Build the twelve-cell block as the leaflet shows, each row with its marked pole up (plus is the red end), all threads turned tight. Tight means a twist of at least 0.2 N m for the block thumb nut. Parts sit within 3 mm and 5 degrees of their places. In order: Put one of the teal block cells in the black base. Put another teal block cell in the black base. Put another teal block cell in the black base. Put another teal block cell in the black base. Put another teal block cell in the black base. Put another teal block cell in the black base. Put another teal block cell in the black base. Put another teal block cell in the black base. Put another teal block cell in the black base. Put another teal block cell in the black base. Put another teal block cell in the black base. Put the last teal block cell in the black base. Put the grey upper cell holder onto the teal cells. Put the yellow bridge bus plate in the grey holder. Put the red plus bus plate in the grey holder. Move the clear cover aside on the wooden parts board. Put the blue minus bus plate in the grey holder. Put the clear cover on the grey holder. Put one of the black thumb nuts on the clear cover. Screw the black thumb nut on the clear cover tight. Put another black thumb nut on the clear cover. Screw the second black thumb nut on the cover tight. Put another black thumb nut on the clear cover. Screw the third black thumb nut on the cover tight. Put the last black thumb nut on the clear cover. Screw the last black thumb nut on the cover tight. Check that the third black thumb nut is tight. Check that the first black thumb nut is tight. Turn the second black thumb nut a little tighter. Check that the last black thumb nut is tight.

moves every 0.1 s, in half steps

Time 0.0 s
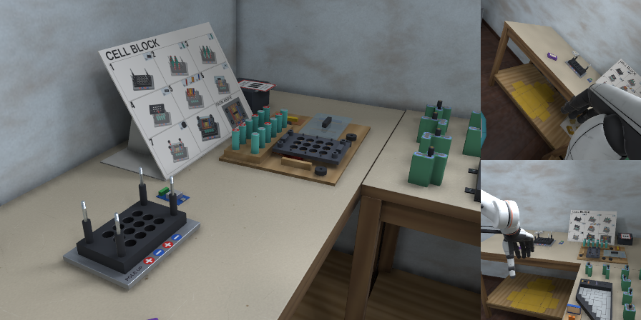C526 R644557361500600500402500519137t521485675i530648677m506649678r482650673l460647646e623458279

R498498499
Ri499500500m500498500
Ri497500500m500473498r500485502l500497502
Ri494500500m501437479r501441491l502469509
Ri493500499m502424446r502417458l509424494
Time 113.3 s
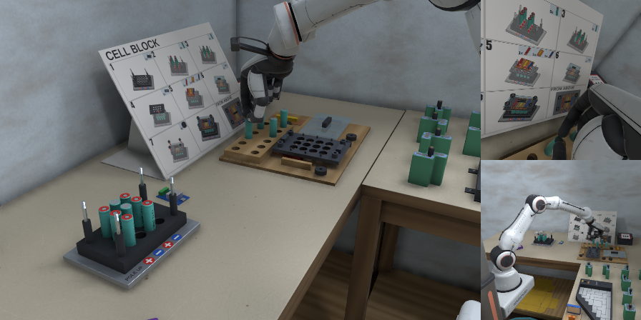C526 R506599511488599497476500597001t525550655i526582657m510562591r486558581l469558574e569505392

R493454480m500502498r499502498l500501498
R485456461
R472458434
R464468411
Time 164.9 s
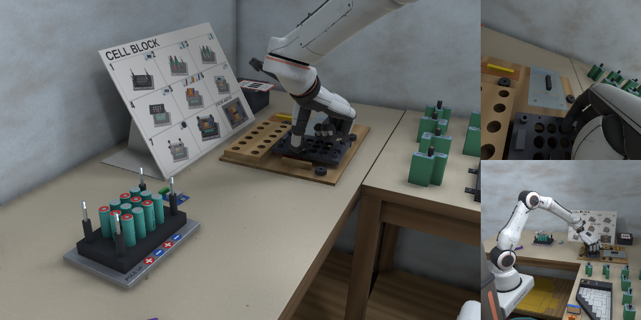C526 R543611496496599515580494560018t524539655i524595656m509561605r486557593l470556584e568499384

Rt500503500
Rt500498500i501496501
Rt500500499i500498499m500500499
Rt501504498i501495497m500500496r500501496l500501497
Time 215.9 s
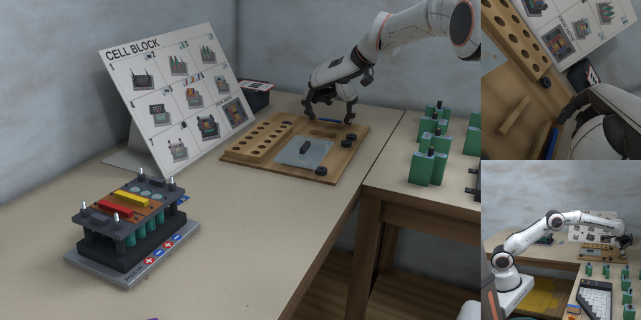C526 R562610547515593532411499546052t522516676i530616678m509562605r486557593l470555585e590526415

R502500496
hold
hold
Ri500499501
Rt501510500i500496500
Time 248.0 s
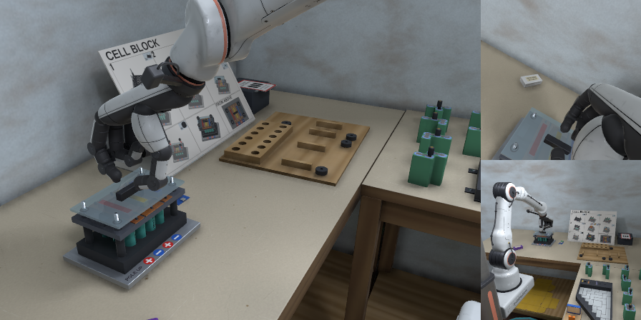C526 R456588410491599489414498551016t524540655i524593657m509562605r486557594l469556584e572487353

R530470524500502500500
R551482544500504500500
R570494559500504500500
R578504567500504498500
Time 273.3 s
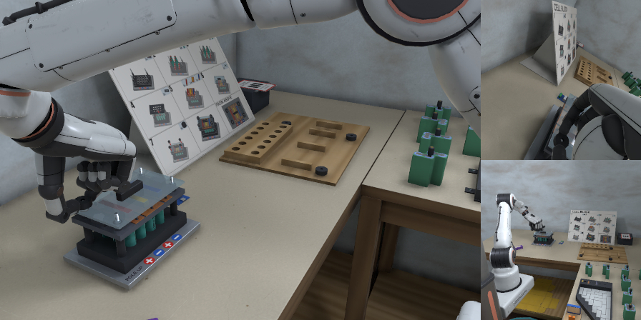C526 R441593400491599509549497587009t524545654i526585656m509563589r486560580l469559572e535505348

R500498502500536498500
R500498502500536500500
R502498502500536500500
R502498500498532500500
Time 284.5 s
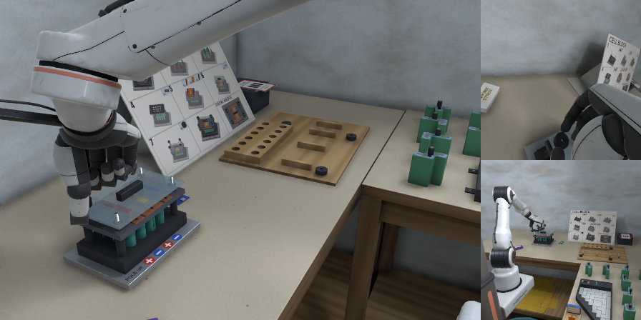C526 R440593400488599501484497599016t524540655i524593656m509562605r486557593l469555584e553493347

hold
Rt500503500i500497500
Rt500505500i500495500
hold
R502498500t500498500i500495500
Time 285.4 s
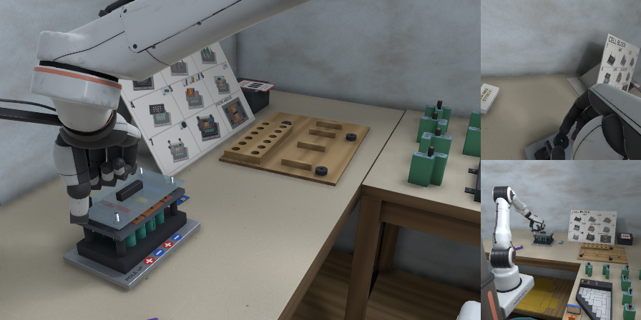C526 R440593400488599501484497599010t524543654i525587656m509562604r486557592l470556583e553493347

Rt501507497i501494497r500500496
Rt501508497i501492497m500500495r500500496l501501496
R504496500m500500495r500500496l501501497
R504496498500506500500r500501496l501501497
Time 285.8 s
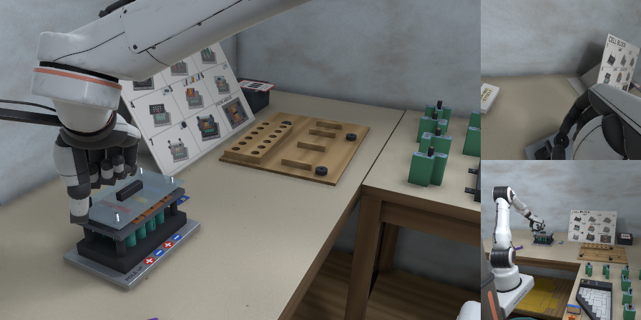C526 R440593400488599502484497599009t524544654i525586656m509561598r486557587l470557579e553493347

R504496498500512500500t501509497i502491497m500500496r500501496l500501497
R504498498500514500500i502491496m500500496r500501496l500501497
R504498498500516500500t501511496i502489495m500500496r500501496l500501497
R504498500500516500500t502512495i502487494m500501496r499501496l500501497
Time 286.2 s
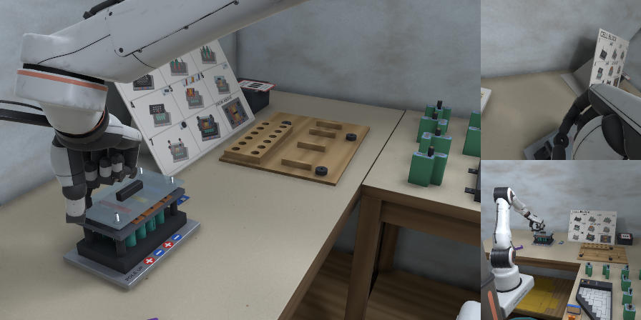C526 R440593400488599503496497600009t524544654i526586656m509561592r486559582l469558574e550494347

R504498500500514500500t502514494i502486493r499501497
R504498498500514500500t502516493i502484492m500502498r499502498
R504498498500514500500t503517493i503484492
R504498498500516500500r500502499
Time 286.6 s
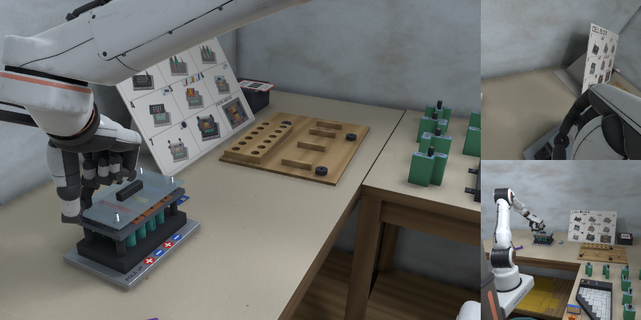C526 R440593400488599504505496600009t523545654i525586656m509563589r485560580l469559573e548496347

R504498498500516500500
R504498500500514500500
R504498500500514500500
R504498498500516500500
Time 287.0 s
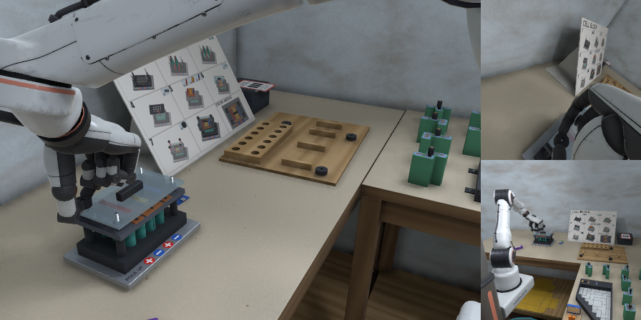C526 R440593400489599506517496598009t523545654i527586656m509563589r486561579l469559572e544498347

R504498498500516500500
R504498498500514500500
R504498498500514500500
R502498500500514500500
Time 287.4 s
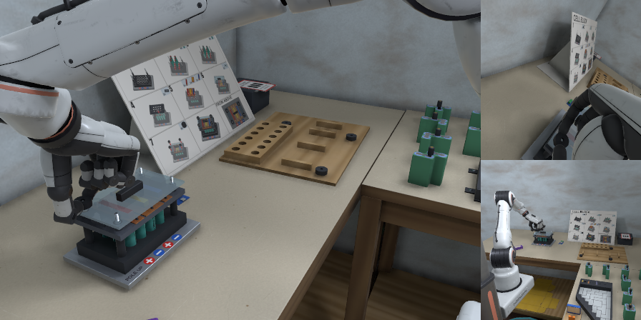C526 R441593400490599507528496596009t523545654i527586656m509563589r486561579l469559572e541500347

R502498500500516502500
R504498500500516502500
R504498500500514500500
hold
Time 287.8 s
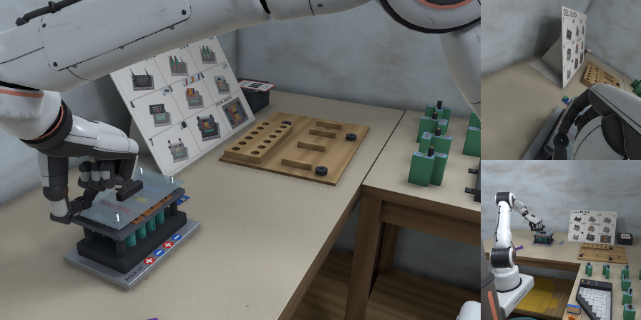C526 R441593400490599508538496593008t522545654i527586656m509563589r486561579l469559572e538503347

hold
Rt506516494
R502496500500506500500
R502496500500512500500
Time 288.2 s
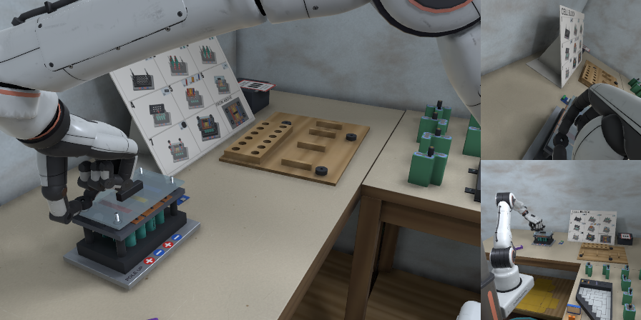C526 R441593400491599508540496591009t522545654i527586656m509563589r486561579l469559572e537503347

R502498500500516500500
R502498500500516500500
R502498500500514500500
R502498500500514500500
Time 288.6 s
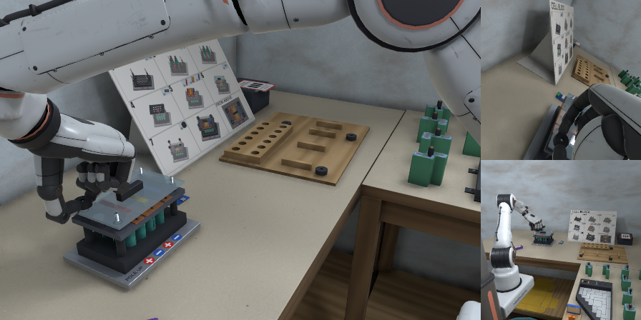C526 R441593400492599509550496587009t522545654i527586656m509563589r486561579l469559572e534506348

R502498500500516500500
R504498500498516500500t507516493
R504498500498514500500
R502498500500514500500
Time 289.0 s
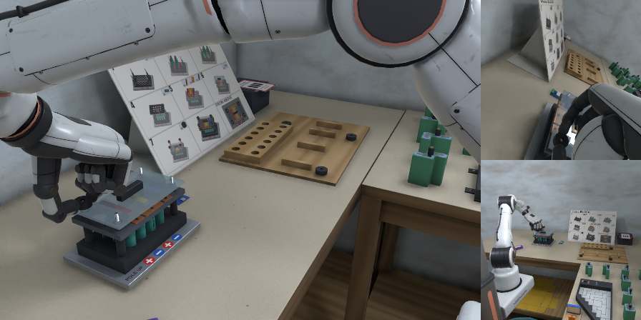C526 R441593400493599510559496581009t524545654i527586656m509563589r486561579l469559572e531510349

R502498500500514500500
R502498500500514500500
R502498500500516500500
R502498500500514502500
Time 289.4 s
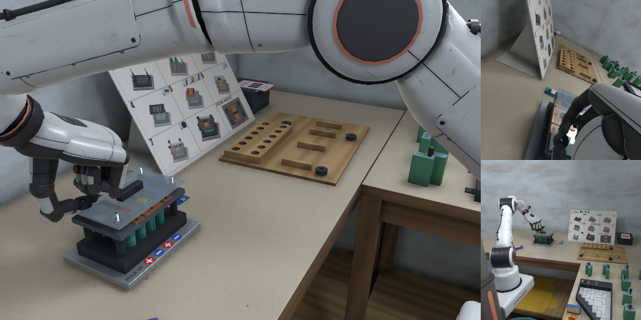C526 R441593400494599511566496575009t524545654i527586656m509563589r486561579l469559572e528513349

R502498500500508500500
R504496500500504500500
hold
hold
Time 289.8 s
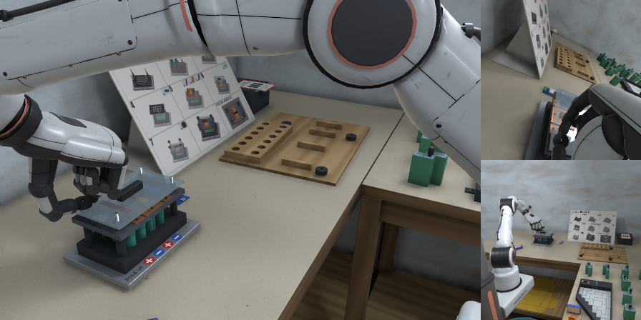C526 R441593400494599511569496572009t524545654i527586656m509563589r486561579l469559572e527514349

R502498500
hold
R502496500500504500500
R502496500500506500500
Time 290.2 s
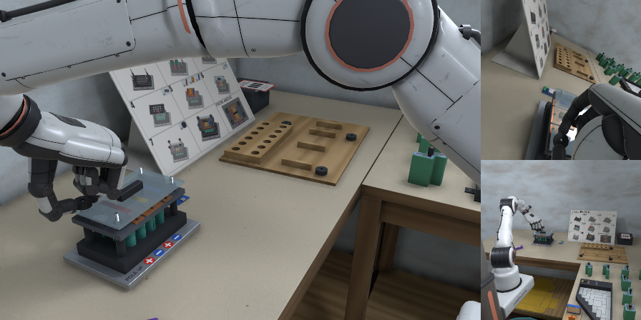C526 R441593400494599511570496572009t524545654i527586656m509563589r486561579l469559572e526515350

R502496500500510500500
R502496500500512500500
R502498500500508500500
hold
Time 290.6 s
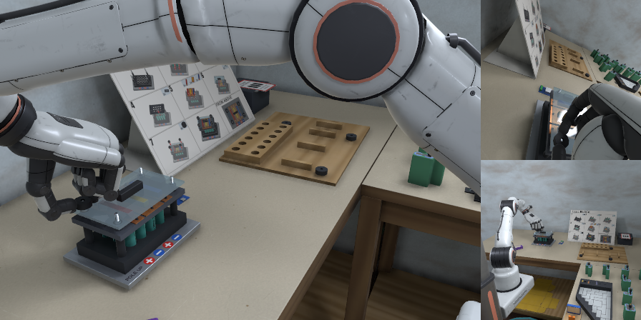C526 R441593400495599512574496567009t524545654i527586656m509563589r486561579l469559572e524517350

Rt506516493
hold
hold
Rt503508497i500492496
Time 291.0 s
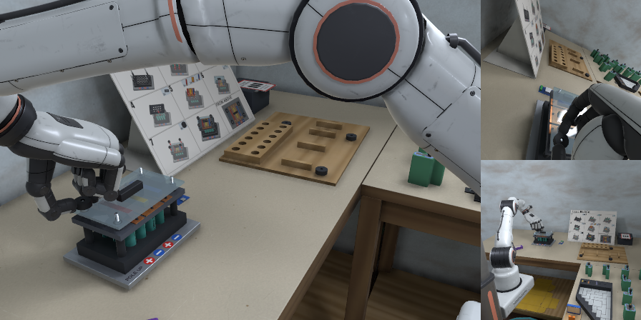C526 R441593400495599511574496567009t525545654i527586656m509564589r486561579l469559572e524517350

Rt499500500i500499500
Rt499499500i500501500
Rt500499500i500501500
Rt501498500i500502500
R504498500t501497500i500502500
Rt500496500i500503499
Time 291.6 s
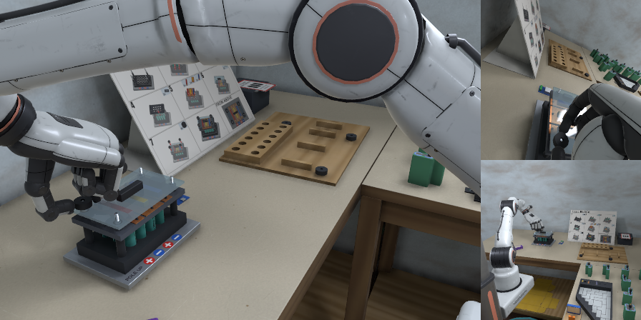C526 R441593400495599511574496567014t524541654i526589657m509564589r486561579l469559572e524517350

Rt500498500i500504500m500500502r500499501l500499501
Rt501500500i499503500m500499508r500498506l500499502
Rt500501500m500497510r500498505l501497508
Ri498500500m500499510r500498509l501497506
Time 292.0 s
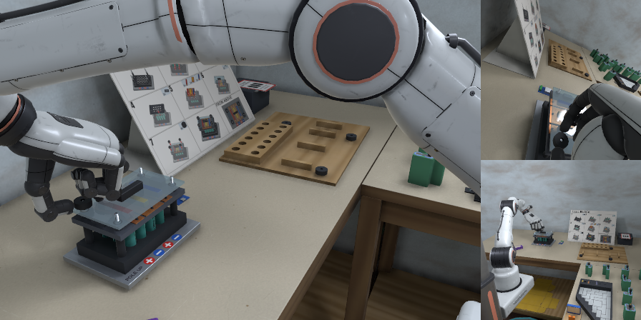C526 R441593400495599511574496567016t524540654i525593656m509561598r486559585l469556578e524517350

Ri499500500m500500507l502497505
Rm500501505r500499507l501499503
Rr500500503
R502496502500486500500r500500503l500500502
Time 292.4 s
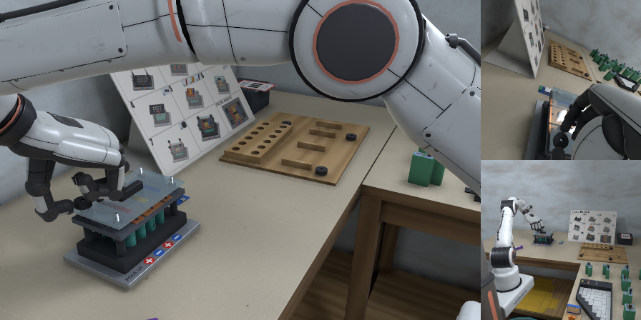C526 R441593400495599511573496568016t524540654i525593656m509562604r486557592l470555582e524517350

R502494502500460500500m500500501l500500502
R504492500500440502500
R506492500500434502500l501501502
R506494502500434502500
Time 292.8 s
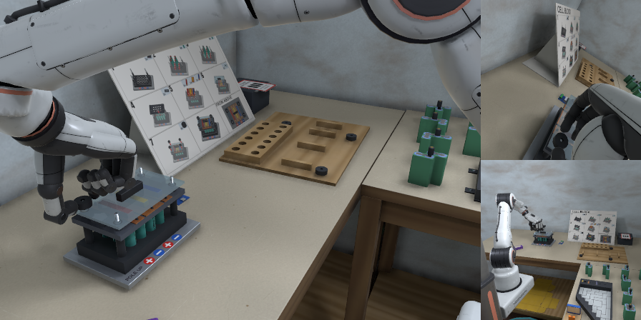C526 R441593400491599508537496593016t524540654i525593656m509562605r486557594l470555584e536505348

R504496502500434502500
R504498502500434502500
R504500502500436502500
R504500502500450502500
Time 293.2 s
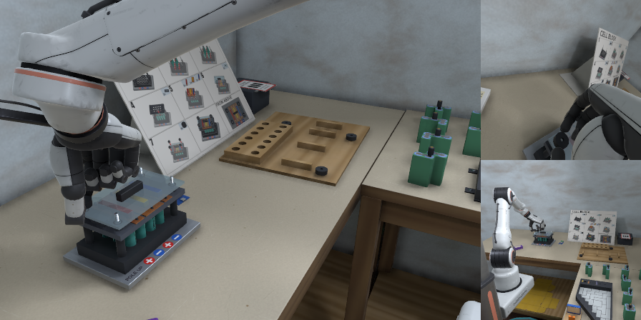C526 R441593400489599502490497599016t524540654i525593656m509562605r486557594l470555585e550495347

R504498500500476502500
R502496500502494502500
hold
hold
Rt500505500i500495500
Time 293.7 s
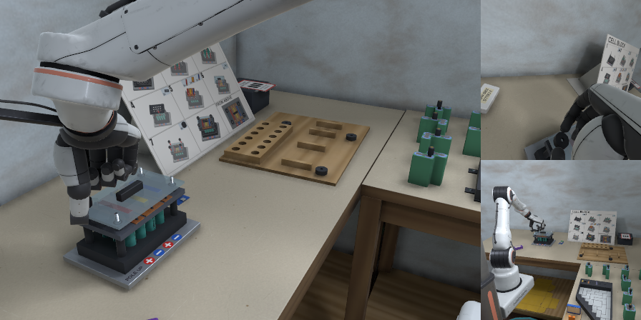C526 R440593400488599502484496599016t524540654i525593656m509562605r486557594l470555585e553493347

hold
Ri500495500
Rt501497500i501495500
Rt501501499i501497498l500500499
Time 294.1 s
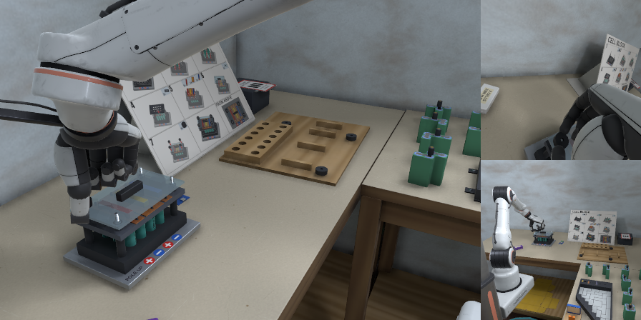C526 R440593400488599502484496599011t524542654i525588657m509562605r486557594l470555585e553493347

Rt501508496i502491495m500500496r500500496l500501497
Rt501516494i502486492m500499495l501500496
Rt502516494i503485493r500500496l501501496
Rt502517494i503484493m500500495r500500496l501501496
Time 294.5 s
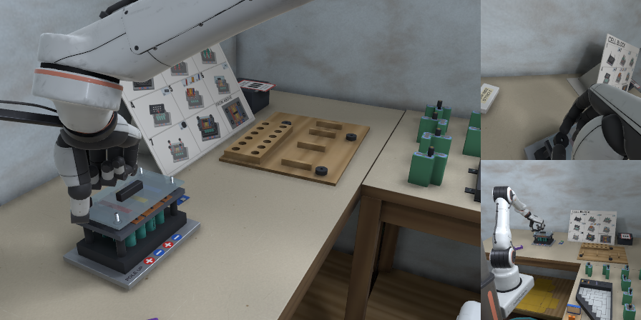C526 R440593400488599502484496599008t524545653i525586656m509561601r486557590l470556581e553493347

Rm500500495r500500496
R500496502500502500500m500500496r500501496l500501497
R502498502498508500500i503483492m500500496r500501496l500501497
R502498500500514500500m500500496r499501496l500501497
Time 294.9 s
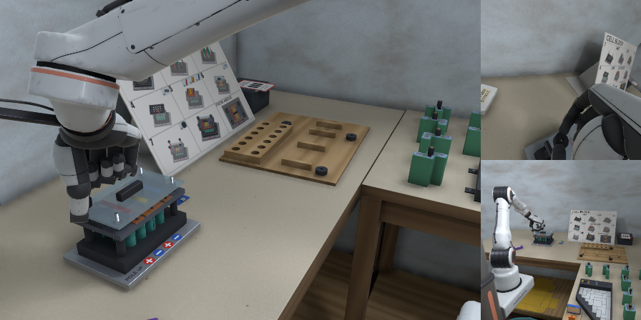C526 R440593400488599502488497599008t524545654i526586656m509561594r486558584l470558576e552493347

R502498500500516500500m500500496r499501496l500501497
R502498500500514500500m500501497l500501497
R502498500500514500500r500502498
R502498500500516500500m500502498r500502498
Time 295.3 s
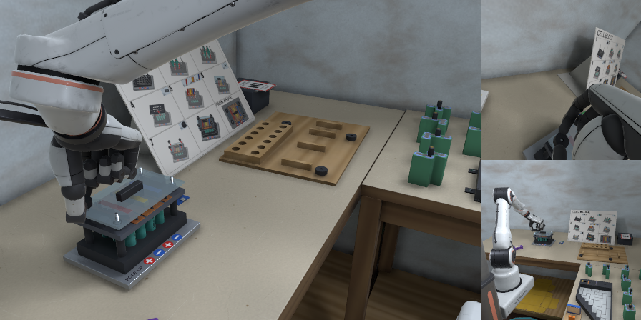C526 R440593400488599504499496600008t522545654i526586657m509562590r486560581l469559573e550495347

R502498500498516500500
R502498500498516500500
R504498500500514500500
R504498500500514500500
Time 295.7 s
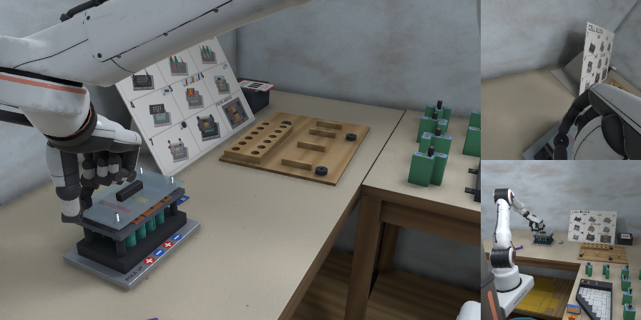C526 R440593400488599505510496599009t521545654i526586657m509564589r486560580l469559572e547497347

R504498500498516500500t506517493r499501499
R504498500498514500500
R504498500500510500500
R504498500500506500500
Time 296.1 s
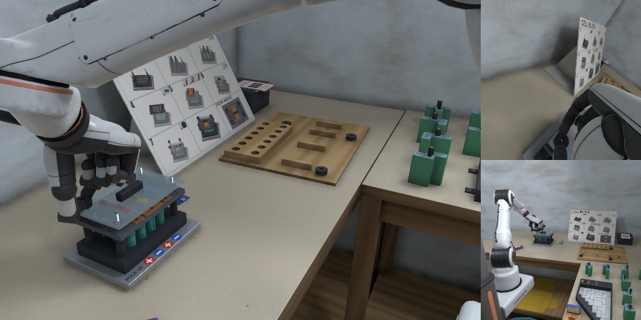C526 R440593400489599506518496598009t522545654i526586657m509564589r485561579l469559572e544498347

R502498500500506500500
R502498502500506500500
R504498500500506500500
R504498500500506500500t507517493i502484492
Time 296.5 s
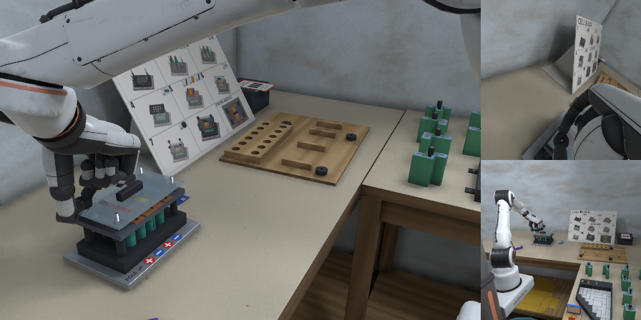C526 R440593400489599506522496598009t522545654i526586657m509564589r485561579l469559572e543499347

R504498500500506500500
R504498500500506500500
R502498502498506500500
R502498502498506502500
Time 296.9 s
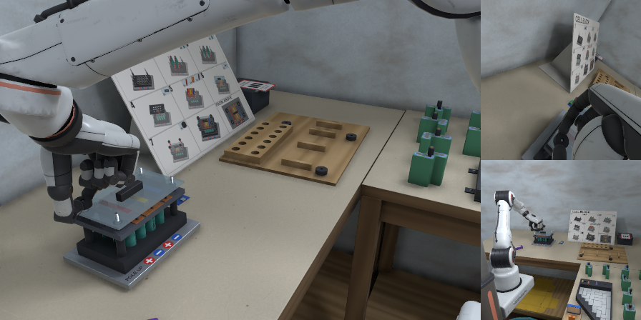C526 R440593400490599506525496597009t523545654i526586657m509564589r485561579l469559572e542500347

R504498500500506502500
R504498500500508500500
R502498500500512500500
R502498500500514500500
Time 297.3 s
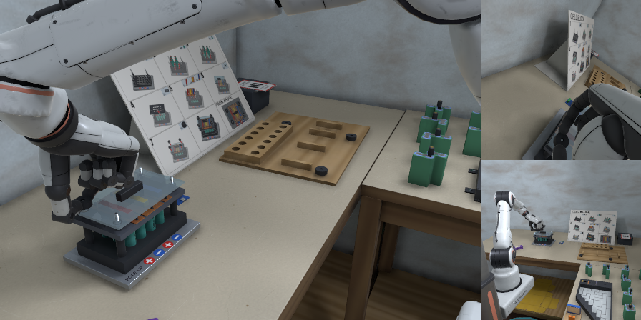C526 R440593400490599507531496595009t523545654i526586657m509564589r485561579l469559572e540501347

R504498500500510500500
R504498500500506500500
R504498502500506500500
R504498502500506500500
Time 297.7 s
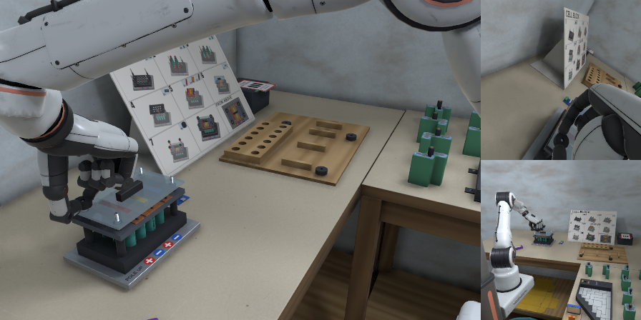C526 R440593400490599508535496594009t523545654i526586657m509564589r485561579l469559572e539502347

R504498500500506500500
R504498500500506500500t507517493
hold
hold
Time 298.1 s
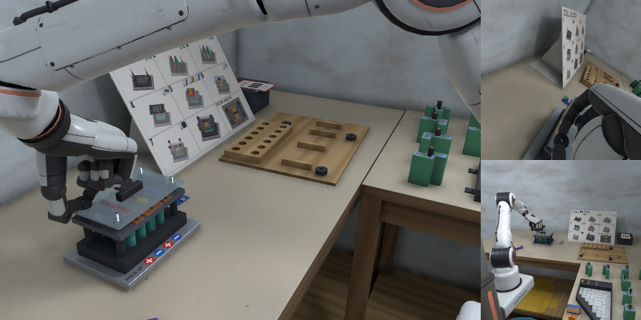C526 R440593400491599508537496593008t526545654i527586657m509564589r485561579l469559572e538503347

R504498500500508502500
R504498500500514502500
R504498500500516500500
R504498498498514500500
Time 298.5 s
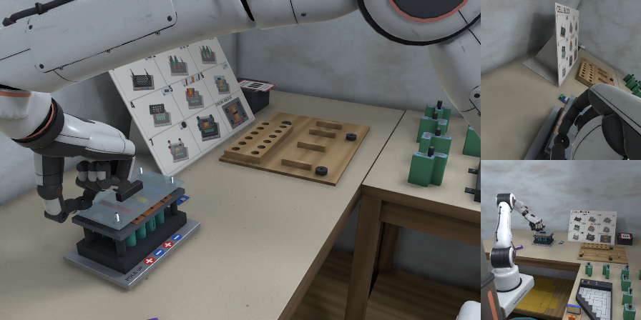C526 R440593400491599509545496589008t526545654i527585656m509564589r485561579l469559572e535505348

hold
R506498498500504500500
hold
hold
R502498500500500500500
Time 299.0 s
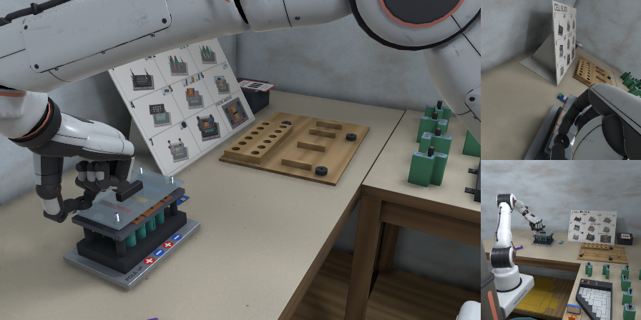C526 R440593400492599509547496588008t526545654i527585656m509564589r485561579l469559572e534506348

hold
R504498500
hold
R502498500500500500500
hold
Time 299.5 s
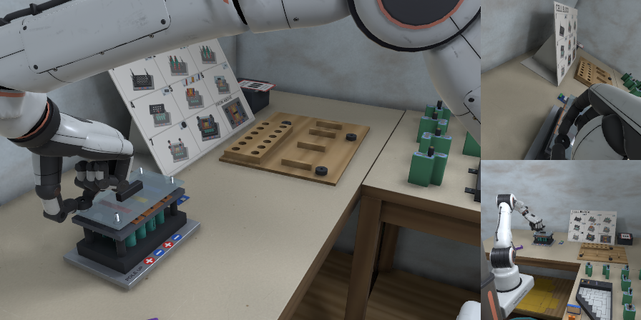C526 R440593400492599509546496589008t526545654i527585656m509564589r485561579l469559572e534506348

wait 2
R502498500500500500500
hold
Rr500501499
Rr501501499
Rr502501499l499500500
Rt502509496i500491496r501500500
Rt500501500i500499500
Rt500499500i500501500
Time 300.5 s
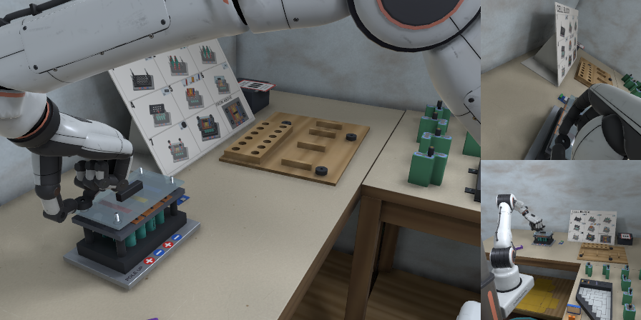C526 R440593400492599509545496589010t525544654i526586657m509564589r487561579l468559572e534506348

Rt501499500i501501500
Rt501498500i500501500r499500500l501500500
Rt500498500i500502500
Rt499495501i499506500m500499505r499499502l502498503
Rt499497500i498506499m500499508r500497509l501499505
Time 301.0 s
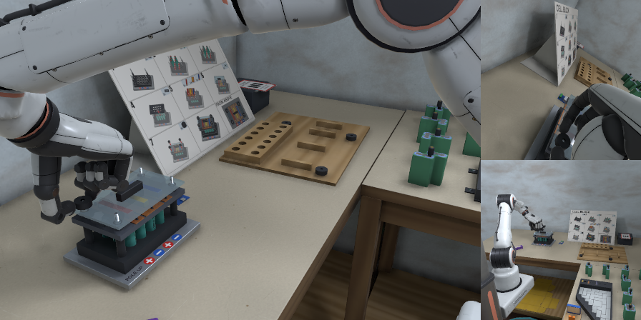C526 R440593400492599509546496589016t525540654i526592657m509563592r486560581l469558574e534506348

Rt499499500i498503499m500499508r500499507l502497505
Ri499500500m500500509r500499504l501498506
Rm500500508r500497505l500500505
Rr500497505l500500504
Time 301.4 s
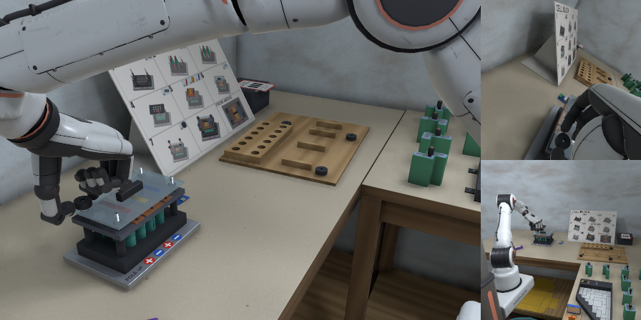C526 R440593400492599509546496589017t525540654i524593657m509562603r486557590l469556581e534506348

hold
Rm499500501r500500502l501500502
Rr500501502l501500502
hold
Rm500500501
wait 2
R506496500500480502500
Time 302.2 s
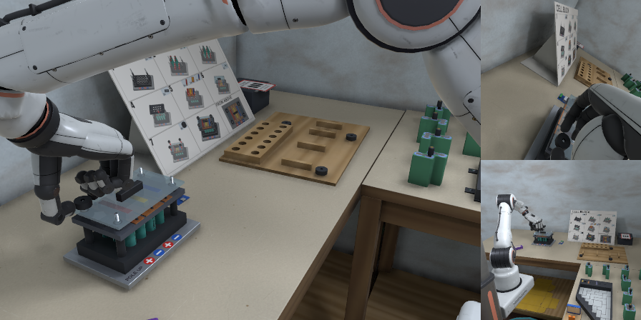C526 R440593400492599509546496589016t525540654i524593657m509562605r486557593l470556584e534506348

R510494499500456504500
R510492501500446502500
R506496500500442502500
R502500500500442502500
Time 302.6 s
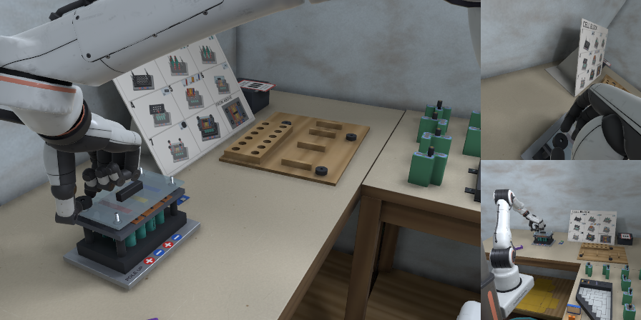C526 R441593400489599505510496599016t525540654i524593657m509562605r486557593l470556584e546497347

R504500502500446502500
R504498502500468500500
R502498500500490502500
R502498498500498502500
